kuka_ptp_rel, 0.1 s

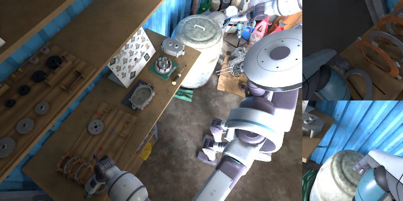R joints 62 140 -78 133 65 -11 48, 299 -653 151, 0 0 -100, 94 -35 0, 119, tips 21 -14 152, 30 130 154, 6 130 155. L joints 100 80 -89 92 48 -76 95, 665 718 33, 0 0 -100, -30 -95 0, 118, tips 21 11 153, 34 -127 154, 9 -128 154. Torso joints 447. Base. Camera 327 560 1185, 23 -37 -90, -89 -45 -5

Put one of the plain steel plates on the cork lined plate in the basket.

L: GRIP(117.0)
L: SET_thumb({thumb_x 0.0, thumb_y -2.6, thumb_z 0.3})
L: SET_index({index_x 0.0, index_y 1.6, index_z -0.1})
L: SET_middle({middle_x -0.4, middle_y 1.5, middle_z -0.2})
